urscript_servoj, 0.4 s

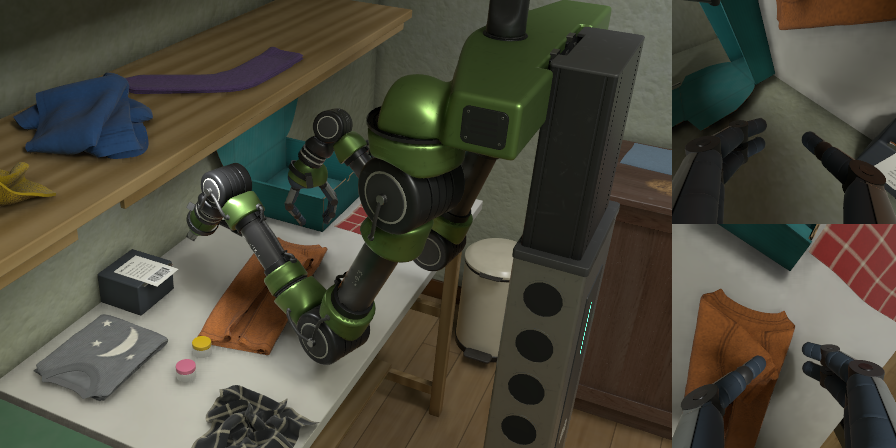R joints 6 10 122 21 -106 149, 495 -242 106, -11 -8 -99, -81 -57 14, 39, tips 0 -29 145, 12 28 147, -12 27 147. L joints -17 18 110 -3 -92 -58, 646 -23 179, 56 -70 -45, 21 64 -74, 39, tips 0 28 146, 12 -27 147, -12 -28 147. Torso joints 537. Base. Camera -301 1229 1040, 39 -78 -49, -89 -46 3
servoj([0.1096, 0.1785, 2.1277, 0.3688, -1.8458, 2.6045]) # right
rq_move(176) # right
set_thumb([0.000, -0.029, 0.145]) # right
set_index([0.012, 0.028, 0.147]) # right
set_middle([-0.012, 0.027, 0.147]) # right
servoj([-0.3009, 0.3084, 1.9191, -0.0474, -1.6106, -1.0040]) # left
rq_move(177) # left
set_thumb([0.000, 0.028, 0.146]) # left
set_index([0.012, -0.027, 0.147]) # left
set_middle([-0.012, -0.028, 0.147]) # left
set_torso([0.537])
set_base([0.000, 0.000, 0.0000])

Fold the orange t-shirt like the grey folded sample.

servoj([0.1369, 0.1654, 2.1317, 0.4121, -1.8520, 2.5272]) # right
rq_move(177) # right
servoj([-0.3172, 0.3109, 1.8944, -0.0014, -1.5726, -0.6430]) # left
rq_move(178) # left
set_thumb([0.000, 0.029, 0.146]) # left
set_middle([-0.012, -0.027, 0.147]) # left
